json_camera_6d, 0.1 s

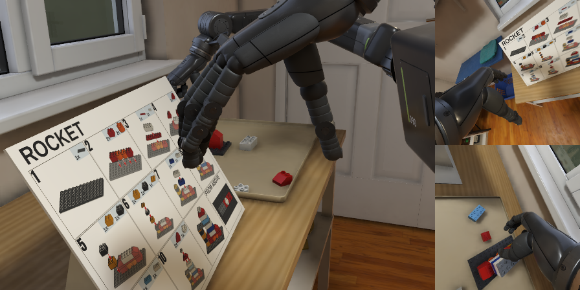R -76 -90 1127, 11 93 36, -92 23 -31, 45, tips 15 17 125, 23 77 125, 6 78 126, -10 40 66, -21 39 59. L 40 2 385, 3 95 32, 99 0 -10, 96, tips 15 12 123, 21 -106 124, 4 -106 125, -13 -107 122, -28 -104 102. Base. Camera 406, -3 -95 -32
{"right": {"position": [-0.076, -0.090, 1.127], "rotation": [0.365, 0.294, -0.883, -0.924, 0.229, -0.306], "gripper": 0.045, "thumb": [0.015, 0.017, 0.125], "index": [0.023, 0.077, 0.125], "middle": [0.006, 0.078, 0.126], "ring": [-0.010, 0.040, 0.066], "little": [-0.021, 0.039, 0.059]}, "left": {"position": [0.040, 0.002, 0.385], "rotation": [0.096, -0.324, 0.941, 0.995, 0.002, -0.101], "gripper": 0.096, "thumb": [0.015, 0.012, 0.123], "index": [0.021, -0.106, 0.124], "middle": [0.004, -0.106, 0.125], "ring": [-0.013, -0.107, 0.122], "little": [-0.028, -0.104, 0.102]}, "base": [0.000, 0.000, 0.000]}

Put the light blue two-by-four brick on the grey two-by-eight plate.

{"right": {"position": [-0.080, -0.071, 1.108], "rotation": [0.655, 0.224, -0.722, -0.751, 0.303, -0.587], "gripper": 0.040, "thumb": [0.015, 0.023, 0.124], "index": [0.023, 0.073, 0.125], "middle": [0.006, 0.073, 0.125], "ring": [-0.010, 0.040, 0.066], "little": [-0.021, 0.039, 0.059]}, "left": {"position": [0.040, 0.002, 0.385], "rotation": [0.096, -0.324, 0.941, 0.995, 0.001, -0.102], "gripper": 0.096, "thumb": [0.015, 0.012, 0.123], "index": [0.021, -0.106, 0.124], "middle": [0.004, -0.106, 0.125], "ring": [-0.013, -0.107, 0.122], "little": [-0.028, -0.104, 0.102]}, "base": [0.000, 0.000, 0.000]}
